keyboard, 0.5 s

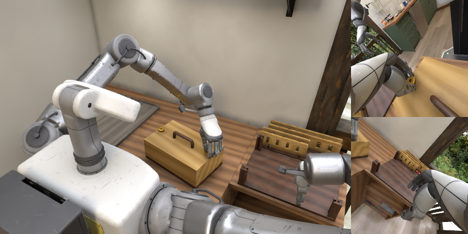R 377 690 580, 0 100 0, 41 0 91, 70, tips 12 8 134, 25 94 136, 6 94 135, -11 94 131. L 118 740 823, 0 100 0, -39 0 92, 20, tips 15 -32 134, 25 -69 135, 6 -68 135, -11 -64 132. Base. Camera 866, -1 57 82, 100 2 0

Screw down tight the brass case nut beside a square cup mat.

L> d1 q48 z8 thumb -1 10 1 index 1 -8 1 middle 0 -6 1 ring 0 -7 0
